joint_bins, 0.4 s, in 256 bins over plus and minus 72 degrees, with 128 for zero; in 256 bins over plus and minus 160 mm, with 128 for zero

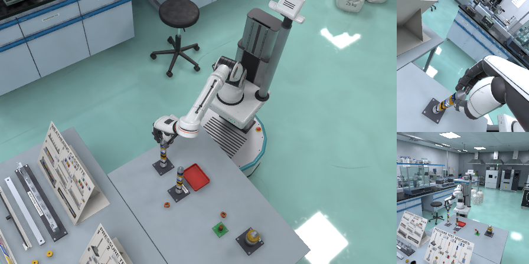R joints -12 33 56 -82 129 62, 688 2 260, 2 -1 -100, -17 -99 0, 20, tips 20 45 176, 34 85 178, 9 87 177, -14 61 79, -31 60 72. Torso joints 374. Base. Camera 1403 615 1805, -47 -28 -84, -61 79 8

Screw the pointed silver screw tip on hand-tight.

128 113 151 147 91 130 46 126 117 130 129 136 130 128 134 129 128 128 128 128 128 128 128 128 128 128
